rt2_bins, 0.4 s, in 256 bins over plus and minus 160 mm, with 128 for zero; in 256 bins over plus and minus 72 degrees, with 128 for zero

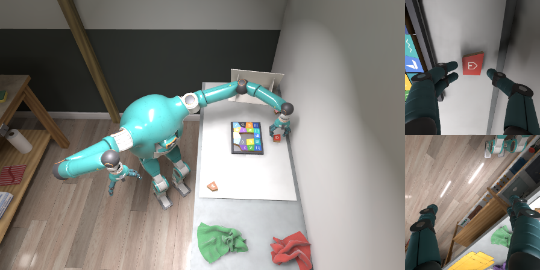R 333 -341 260, 0 0 -100, 0 100 0, 126, tips 0 -75 146, 12 74 147, -12 74 147. L 514 585 66, 0 0 -100, 70 71 0, 53, tips 0 35 145, 12 -34 147, -12 -34 147. Base. Camera 1027 -385 1412, -48 36 -80, 62 79 -2

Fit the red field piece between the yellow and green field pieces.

0 128 128 128 128 128 128 0 128 128 128 128 128 128 128 128 128 128 127 110 128 128 128 150 128 127 128 128 129 128 128 130 128 128 128 128
